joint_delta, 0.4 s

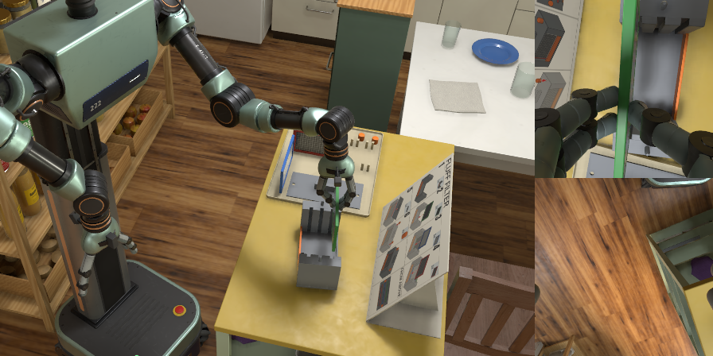R joints -30 139 132 -75 36 138, 371 -325 1142, 0 0 -100, 0 100 0, 126, tips 0 -75 146, 12 74 147, -12 74 147. L joints 45 -3 67 2 -101 31, 666 198 1084, 18 -7 -98, -86 -49 -12, 2, tips 0 10 145, 12 -9 146, -12 -9 146. Torso joints 886. Base. Camera 1121 -888 2288, -38 61 -70, 83 55 4

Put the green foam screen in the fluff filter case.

L497503464506528504498t500479489i500518492m500518492 B500500500
